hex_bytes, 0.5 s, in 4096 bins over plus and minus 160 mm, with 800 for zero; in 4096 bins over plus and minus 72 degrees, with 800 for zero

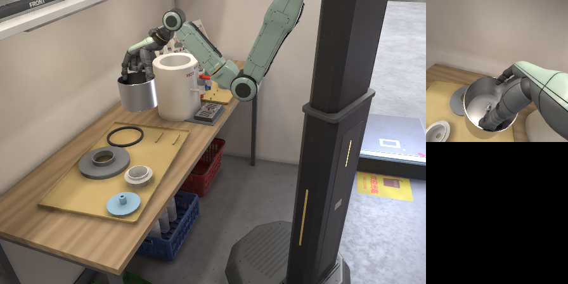R -308 557 1296, -20 93 -32, -86 0 52, 70, tips 25 -9 148, 26 107 151, 8 52 90, -13 48 80. Base. Camera 1683, -2 55 83, 100 4 0

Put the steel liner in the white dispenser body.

321908385800800800284800800800800800800800800800800800800800800800
